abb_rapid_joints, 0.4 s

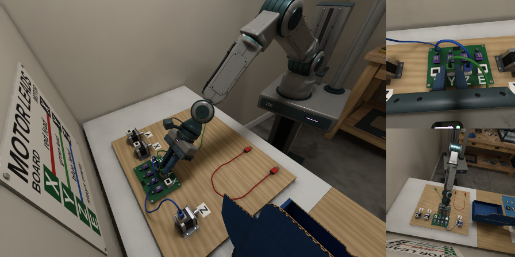R joints 9 50 -4 84 53 1 -50, 798 -155 921, 70 -17 -70, -23 -97 1, 16. Torso joints 523. Base. Camera 977 163 1397, -53 -52 -67, -66 75 -5
MoveAbsJ [8.7,49.9,-4.2,83.7,53.0,1.0,-49.6], vmax, fine, tool0;
g_MoveTo 15.7;
Set_torso [523.0];
Set_base [0.0,0.0,0.0];

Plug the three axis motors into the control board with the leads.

MoveAbsJ [11.5,52.2,0.1,83.4,51.6,-1.8,-50.7], vmax, fine, tool0;
g_MoveTo 0.0;
